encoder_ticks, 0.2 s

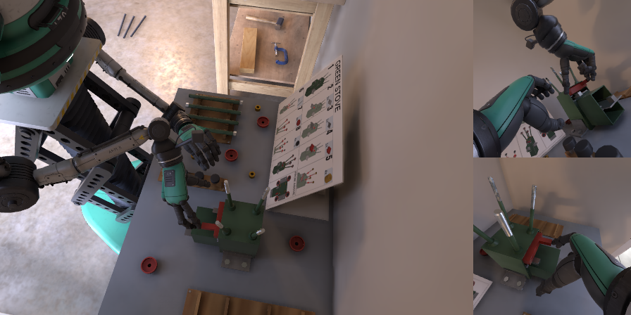R joints -6 11 -33 110 -41 -97 131, 387 -183 143, 51 -1 -86, -3 -100 -1, 96, tips 16 -10 124, 23 104 125, 6 104 125, -10 40 66, -22 39 59. L joints -15 -3 -16 77 -46 48 34, 370 -61 127, 64 -65 -42, -29 30 -91, 60, tips 15 -9 124, 21 -85 126, 4 -85 125, -12 -85 122, -27 -87 110. Torso joints 375. Base. Camera 511 -445 883, -7 49 -87, 99 17 2
1981,2173,1676,3297,1579,948,3537,96,16,-10,124,23,104,125,6,104,125,-10,40,66,-22,39,59,1881,2014,1868,2925,1530,2590,2429,60,15,-9,124,21,-85,126,4,-85,125,-12,-85,122,-27,-87,110,375,0,0,2048

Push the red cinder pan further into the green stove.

1988,2171,1679,3292,1582,951,3533,96,16,-9,124,24,103,125,6,104,125,-10,41,65,-21,39,59,1881,2014,1868,2924,1530,2590,2429,60,15,-9,124,21,-84,125,4,-85,125,-12,-85,122,-27,-87,110,375,0,0,2048
